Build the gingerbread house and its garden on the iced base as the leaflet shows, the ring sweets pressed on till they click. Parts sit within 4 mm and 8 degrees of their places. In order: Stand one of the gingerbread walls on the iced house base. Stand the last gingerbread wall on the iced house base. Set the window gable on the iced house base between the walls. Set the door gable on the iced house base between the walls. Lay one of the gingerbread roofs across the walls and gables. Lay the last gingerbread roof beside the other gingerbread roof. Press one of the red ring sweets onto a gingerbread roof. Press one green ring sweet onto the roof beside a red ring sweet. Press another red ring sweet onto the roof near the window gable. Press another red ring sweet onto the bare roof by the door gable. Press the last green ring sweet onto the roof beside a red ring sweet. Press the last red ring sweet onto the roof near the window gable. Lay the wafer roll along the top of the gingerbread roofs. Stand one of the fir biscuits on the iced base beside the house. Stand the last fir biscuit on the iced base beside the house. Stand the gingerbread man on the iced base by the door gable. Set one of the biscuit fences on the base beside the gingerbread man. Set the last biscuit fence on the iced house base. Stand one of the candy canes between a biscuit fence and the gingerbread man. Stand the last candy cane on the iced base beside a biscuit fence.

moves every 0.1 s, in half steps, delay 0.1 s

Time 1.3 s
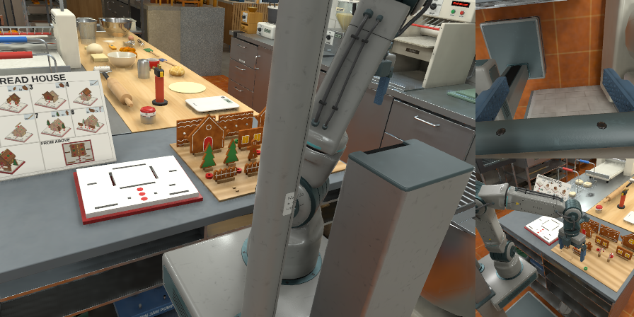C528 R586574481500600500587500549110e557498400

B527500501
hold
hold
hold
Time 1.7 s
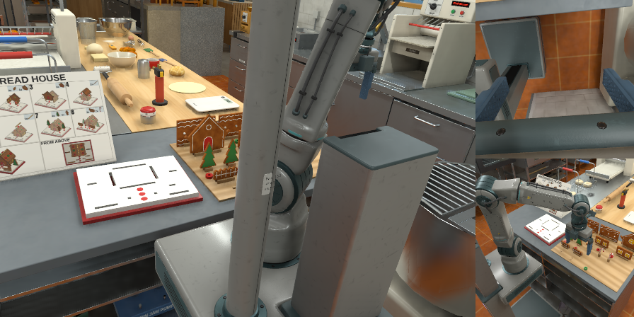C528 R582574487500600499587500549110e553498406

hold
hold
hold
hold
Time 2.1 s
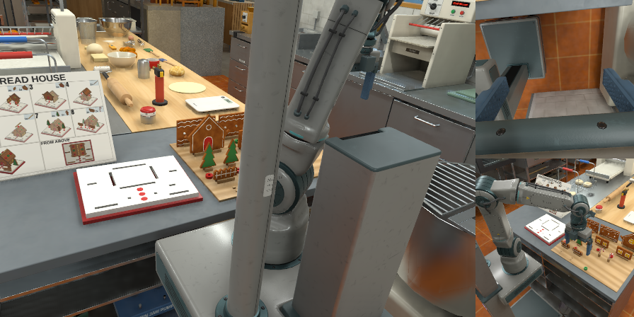C528 R582574487500600499587500549110e553498406

hold
R490488512500502500500
R478480525500508500500
R461492543500518500500
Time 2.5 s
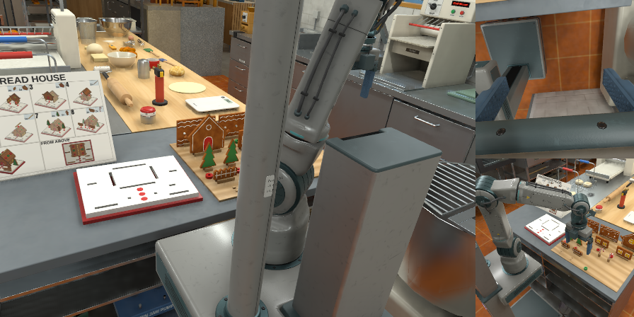C528 R580572489500600500588500547110e552498408

R449510556500528500500e512504539
R443522563500534500500e534510543
R445530562500538500460
R445534562500538500460
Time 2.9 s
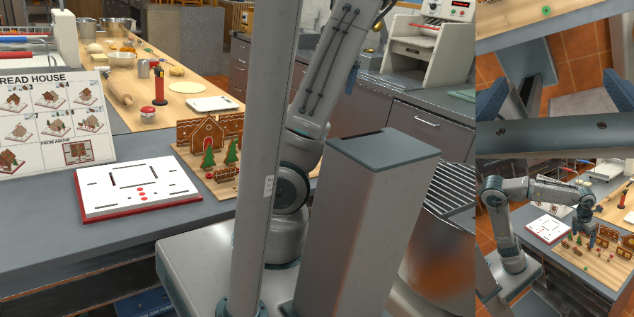C528 R569576502500600499597500525110e556499417

R445536562502538501460
R448538558502538501500
R448538558500538500500
R446538558500538500500
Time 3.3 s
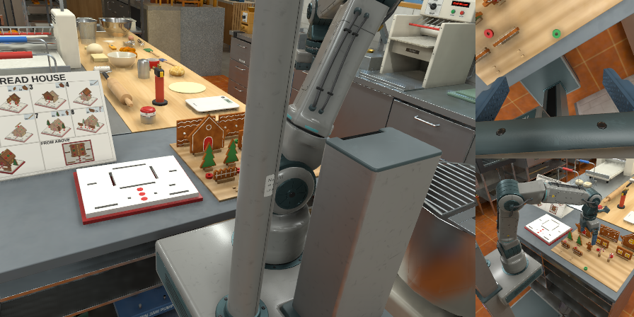C528 R558584514500600499600500497081e562503430

R448540558502538501460
R451540557502540501460
R449542556502538501476
R449544556500538500500
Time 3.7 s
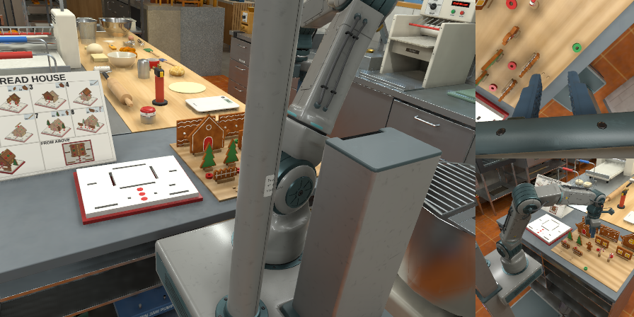C528 R548592527500600500595500469026e563509444

R449544554500538500500
R451544555502538501500e498538566
R451546555502538501500e502544567
R452548553502538501500e500548566
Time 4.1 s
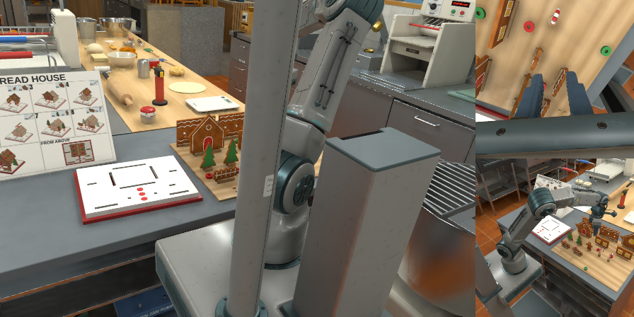C528 R537602538500600499583500444026e563517459

R452548553500538500500e496550567
R452550551500538500500e492554564
R454554552502538501500e490556564
R457560550502538501500e490560559
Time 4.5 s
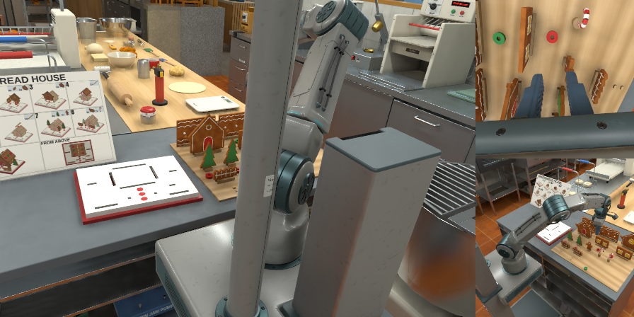C528 R528613550500600499564499424026e561529473

R458562544502534501500e488560557
R470556531500522500500e496554545
R483544518500512500500e501538527
R494524507
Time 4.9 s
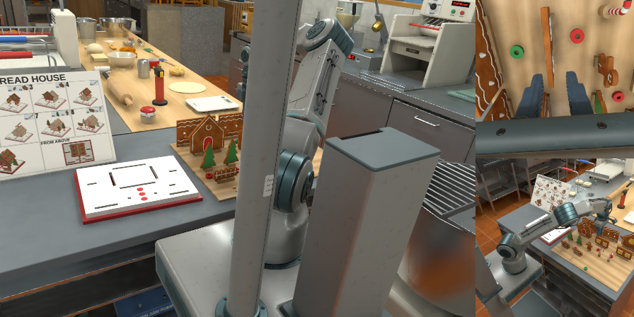C528 R521624557500600499550499413026e560540483

hold
R500500500
hold
R501502502
R510510509
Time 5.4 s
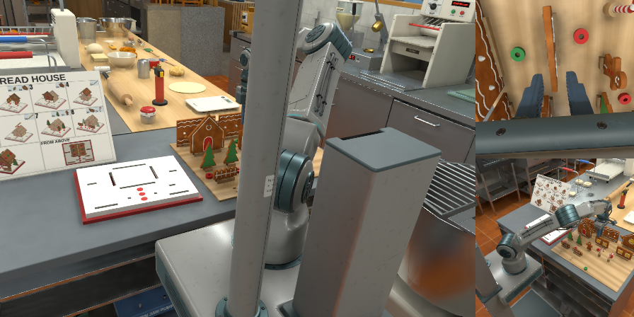C528 R521626557500600500549500413026e560541483

R521524514502500501500
R519542514
R509554507
R500548500
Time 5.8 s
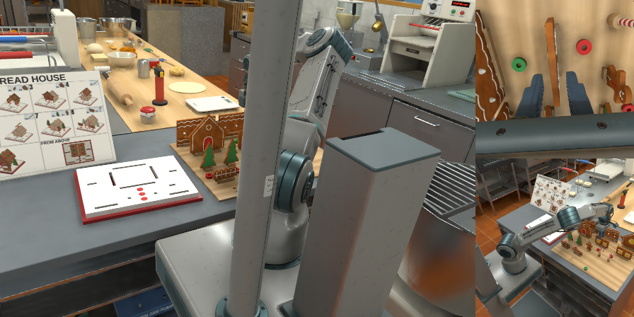C528 R524632560500600500549500413026e561545486

R499534498
R500516500
hold
hold
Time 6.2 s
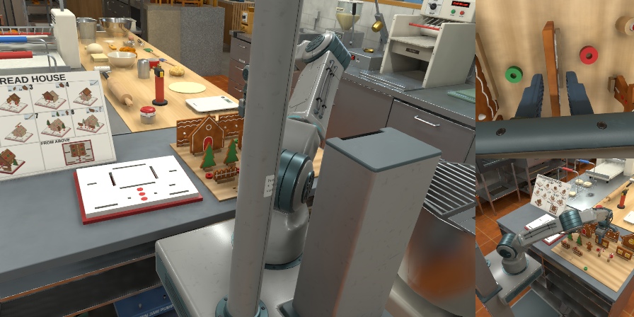C528 R524638560500600500549500413026e561547487

R500500500500500500474
hold
hold
hold
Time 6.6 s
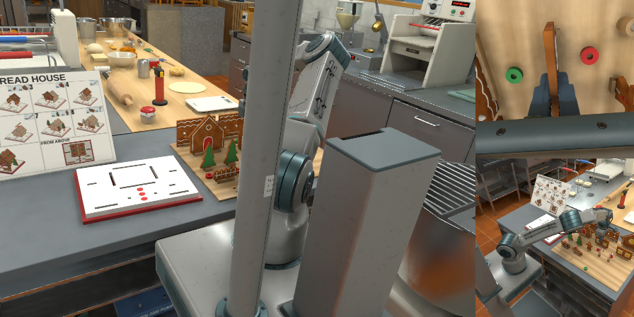C528 R524638560500600500549500413008e561547487

R500496500
R501476498
R499452498500498500500
R488428482500490500500
R474414468500478500500
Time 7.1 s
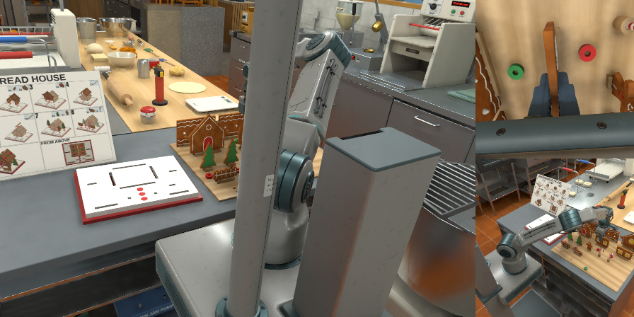C528 R524632559500600500551500414008e561543484

R460418451500468500500
R452430443500464500500
R449444438498462499500
R443452436498462499500
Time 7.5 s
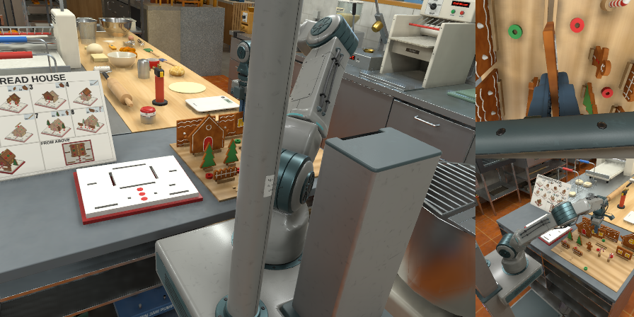C528 R515616549500600501569501428008e561532477

R440460433500462500500
R436464432500460500500
R434470432500460500500
R432476433498462499500
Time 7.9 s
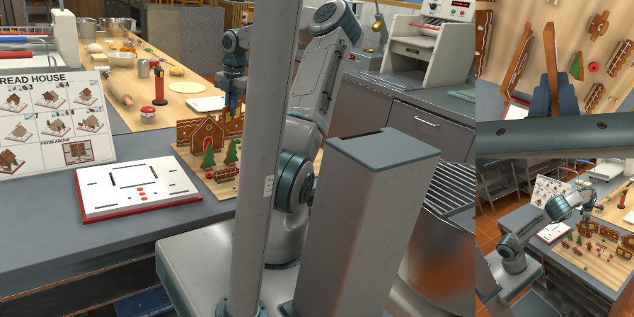C528 R502607535500600501587500450008e558525471

R430482433498462499500
R429486434500462500500
R427496434499462502500
R427502436499460502500
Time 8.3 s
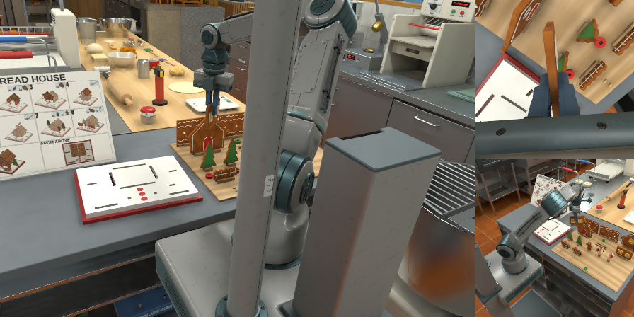C528 R487604521500600501597500476008e554522470

R424510437500460500500
R424518439500462500500
R425528442500462500500
R428536447500462500500
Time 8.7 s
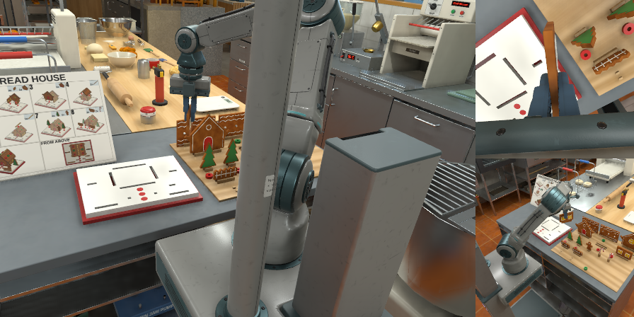C528 R471607508500600501600500505008e546523473

R432546452498462499500
R436556455498462499500
R442570463499464502500
R452578470501470502500
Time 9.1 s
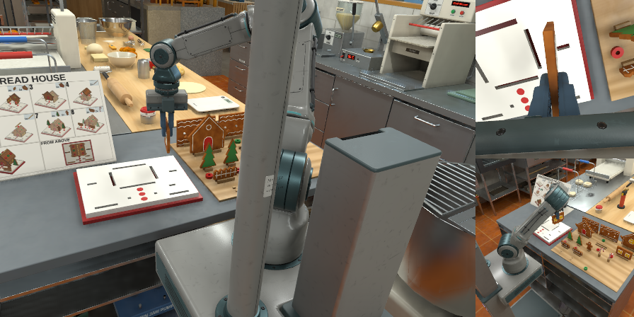C528 R457618498501600500595499532008e535530481

R470568481499480502500
R486550492500490500500
R498528499
R500510500
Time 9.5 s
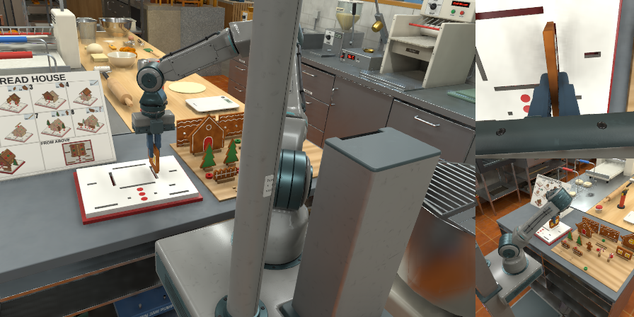C528 R451631495500600500590500544008e530535486

hold
hold
hold
R501502504
R500504508
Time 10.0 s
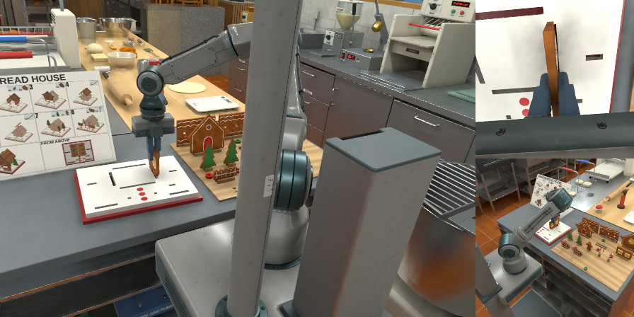C528 R451631495500600500590500544008e530535486

R499506510
R498508506
R499510502
R500510500
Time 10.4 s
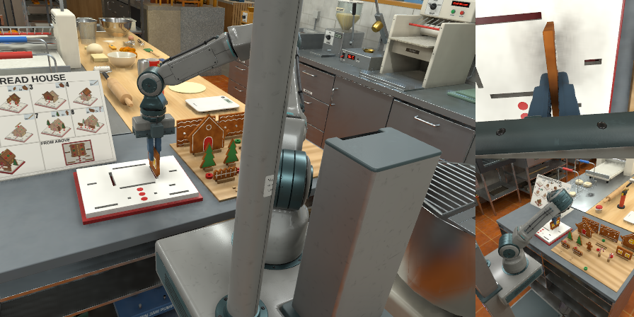C528 R451633497500600500590500544008e529537487

R500510500
R500512500
R500512500
R500512500
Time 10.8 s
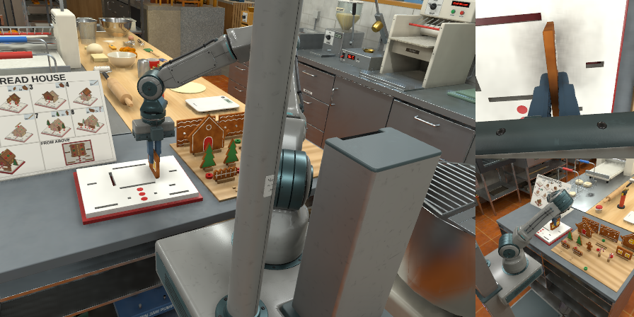C528 R451636497500600500590500544008e529538487

R500510500
R500506500
hold
hold
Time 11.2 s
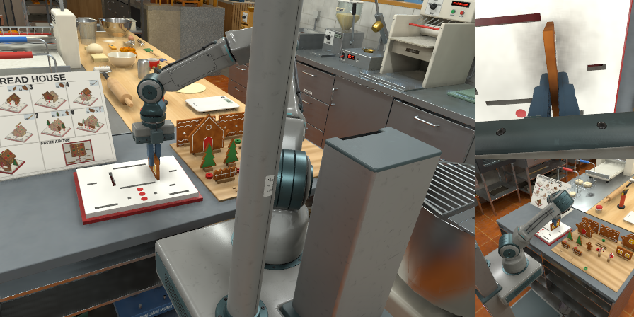C528 R451637497500600500590500544008e528539488

R500502500500500500513
hold
hold
hold
R500488500
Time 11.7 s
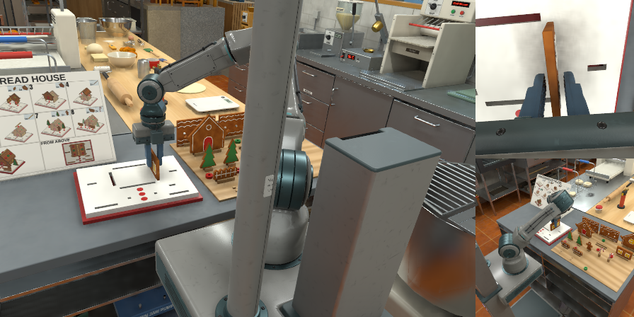C528 R451637497500600500590500544021e528539488

R500464500
R505438504500502500500
R516418511500506500500
R532418526500512500500
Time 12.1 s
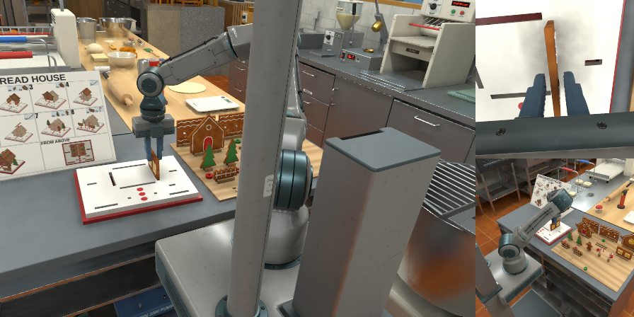C528 R452628497500600500590500543021e532533484

R556434545500522500500
R575456558500532500506
R585472566500536500500
R587484568500538500500
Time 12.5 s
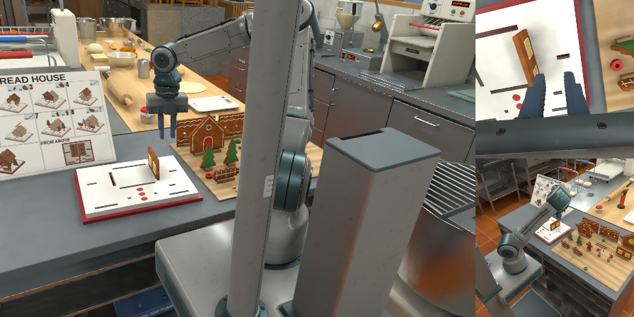C528 R464616507500600500597500526027e544527478

R586492570500538500500
R586498570500538500500
R589500568498538499500e543510493
R589502568500538500500e540512497
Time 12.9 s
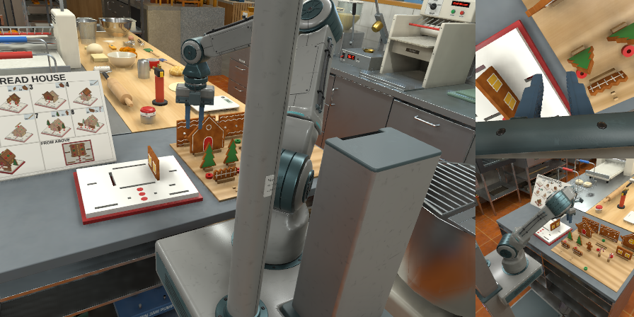C528 R483614521500600500600500499027e554528475

R588506570501536498500
R587506568501536498500
R587508568500538500500
R587508568500538500500
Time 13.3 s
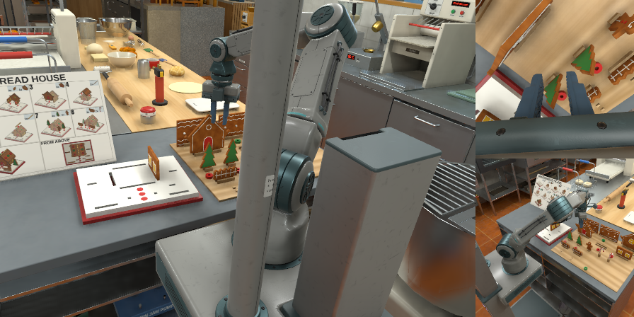C528 R501615535500600500596500472027e560531475

R587510568500538500500
R584512569501538498500
R587512568501536498500
R587512568502536501500
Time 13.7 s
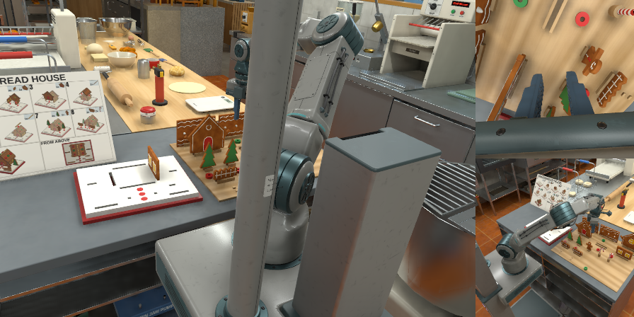C528 R520617550500600499584500446027e564537478

R587514568502538501500
R587516568501538498500
R584516569501536498500
R585518567500534500500
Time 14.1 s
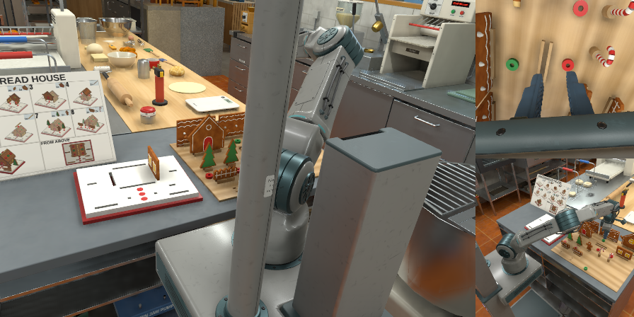C528 R539620564500600499567500426027e566546484

R584518565502532501500
R574518556502524499500
R551516541501512498500
R530512525501504498500
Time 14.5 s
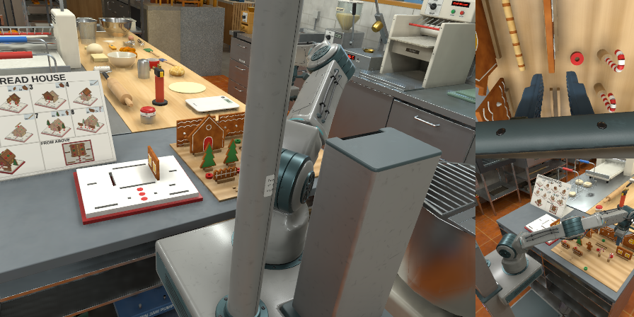C528 R555624576500600500550500414027e565557490

hold
hold
R500498500
hold
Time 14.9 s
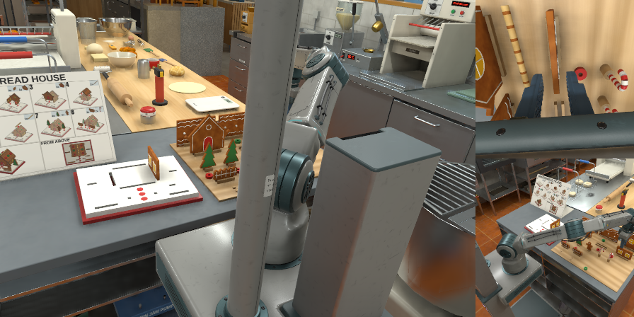C528 R557625578500600500550500413027e564559491

hold
R509516505
R516534509
R514550508
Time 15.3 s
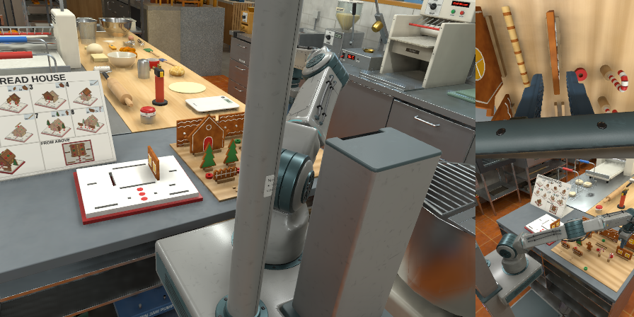C528 R559627579500600500550500413027e564562492

R505554504
R500544500
R500532500
R500516500
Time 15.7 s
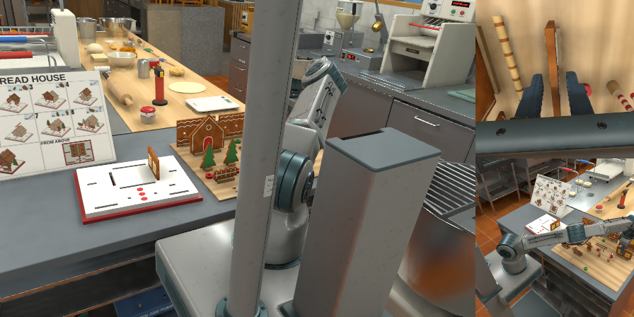C528 R560637580500600500550500413027e565566493

hold
hold
R500500500500500500474
R500500500
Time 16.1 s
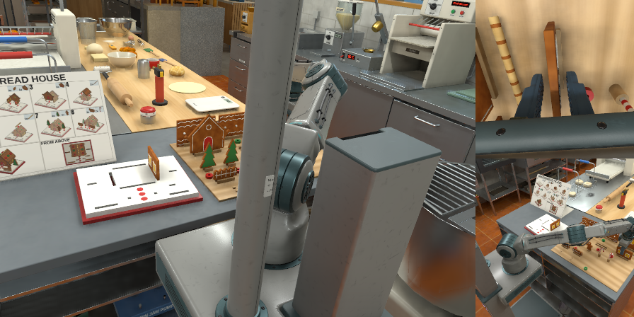C528 R560638580500600500550500413026e565567493

hold
hold
R500496500
R500480500
R497462497
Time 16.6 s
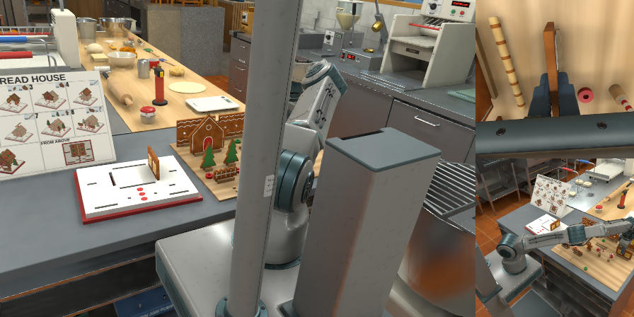C528 R560638580500600500550500413008e565566493

R480454482500498500500
R458454463500494500500
R438454447500486500500
R424454437499478502500e507422460
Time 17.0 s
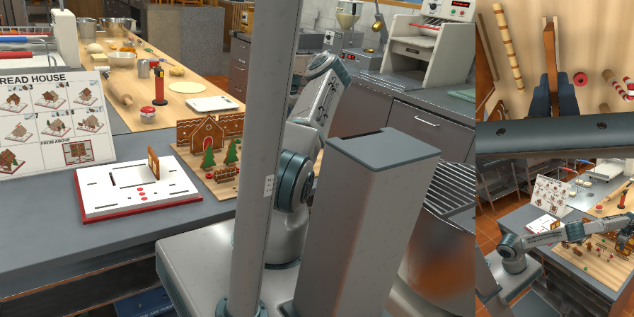C528 R554629575501600500553500415008e567555488

R417458433499474502500
R417462431500472500500
R416464431498470499500
R414466430498470501500
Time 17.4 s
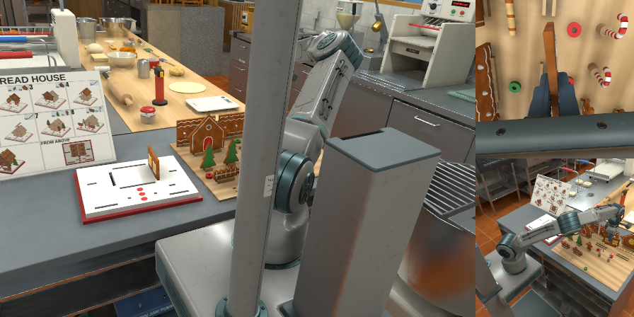C528 R537621561501600501568500427008e567540480

R413470432498470501500
R413474432499468502500
R411476433500468500500
R411478432500470500500
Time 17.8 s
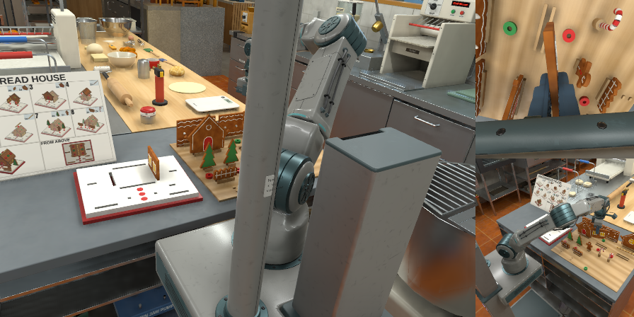C528 R519615547500600500583500444008e563532475

R409482433500470500500
R411484433498470501500
R411486433498470501500
R409488433500470500500
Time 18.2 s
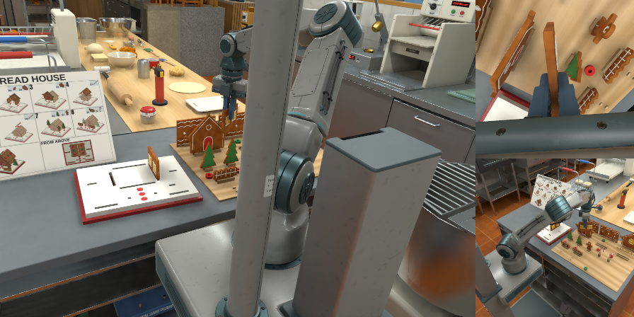C528 R500611533500600500593500463008e558527473

R407492432500470500500
R408494435500470500500
R408498437500470500500
R408500435500470500500
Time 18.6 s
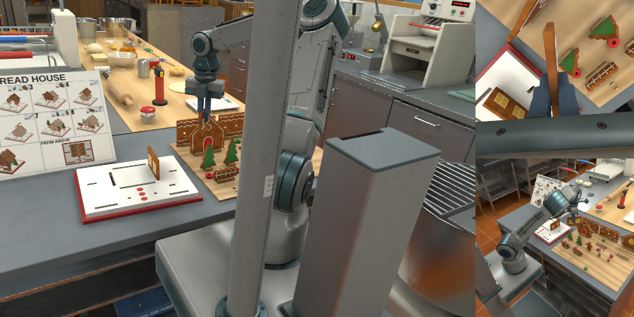C528 R480609519500600500599500484008e549524474

R406504434499470502500
R408508437499470502500
R410512437500470500500
R407514439500470500500
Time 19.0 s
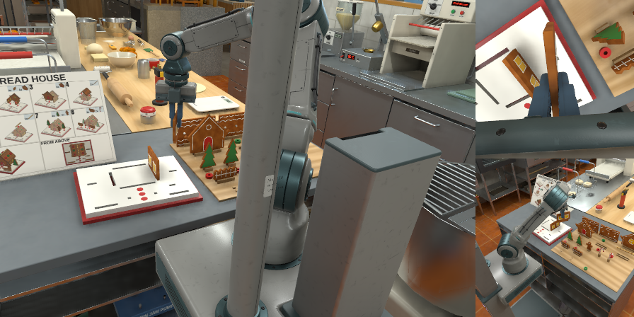C528 R461611506500600500600500507008e537525477

R407520439500470500500
R408526441499470502500
R410532442499470502500
R412540444500470500500
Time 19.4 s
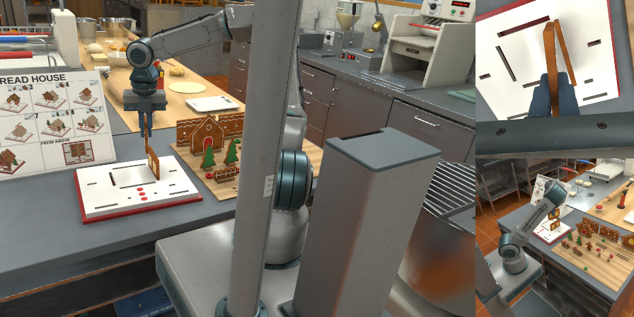C528 R441616493500600500596500528008e521530481

R418552450500476500500
R433562458500482500500
R458556474499490502500
R483544487
